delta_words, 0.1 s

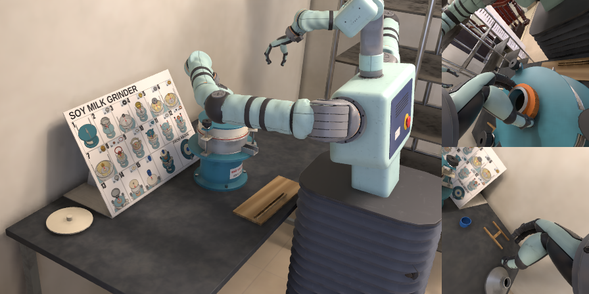R 246 638 1966, 0 100 0, -93 0 38, 39, tips 12 13 104, 20 65 105, 5 65 106. L 47 722 1640, 0 100 0, -94 0 -34, 66, tips 13 1 104, 19 -77 105, 5 -77 105. Base. Camera 978, 2 46 89, 100 -5 0

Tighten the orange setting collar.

R right 0 tipaway 0 open 1t500500500i499500500 L right 1 up 1 cw 4 close 1t501501500i501499500 B500500500
